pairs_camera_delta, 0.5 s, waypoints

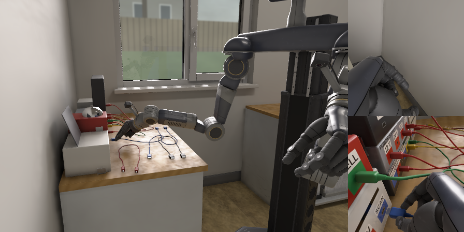R -278 106 1166, -70 71 5, -19 -25 95, 4, tips 15 33 124, 16 59 126, 7 45 62, -10 42 56, -22 42 51. L 214 84 419, -73 66 18, 4 -23 97, 18, tips 15 -24 124, 15 -71 125, 6 -43 74, -10 -40 66, -21 -39 60. Base. Camera 1175, 0 -97 -23

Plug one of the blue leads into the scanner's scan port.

R: position x=-6 y=+0 z=-1 rotation rx=-0.7 ry=-1.6 rz=+1.4 grip=-4 thumb thumb_x=+4 thumb_y=+28 thumb_z=-12 index index_x=+6 index_y=-29 index_z=-14 middle middle_x=+0 middle_y=+0 middle_z=+0 ring ring_x=+0 ring_y=+0 ring_z=+0 little little_x=+0 little_y=+0 little_z=+0 | L: position x=+0 y=+0 z=+0 grip=+1 thumb thumb_x=+0 thumb_y=+0 thumb_z=+0 index index_x=+0 index_y=+0 index_z=+0 middle middle_x=+0 middle_y=+0 middle_z=+0 ring ring_x=+0 ring_y=+0 ring_z=-1 little little_x=+0 little_y=+0 little_z=+0 | base forward=+0 left=+0 turn_left=+0.0
